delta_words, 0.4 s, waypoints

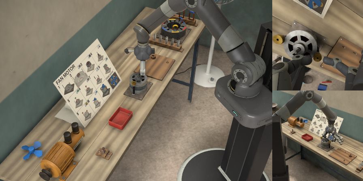R 31 1338 1620, 0 100 0, 2 0 100, 29, tips 0 -27 158, 30 124 157, 0 25 160, -30 125 157. Base. Camera 1442, 0 68 73, 100 1 0

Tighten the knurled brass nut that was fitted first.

R left 3 up 36 near 5 ccw 7 open 1t500500500i500499501m500500500r500499500 B500500500
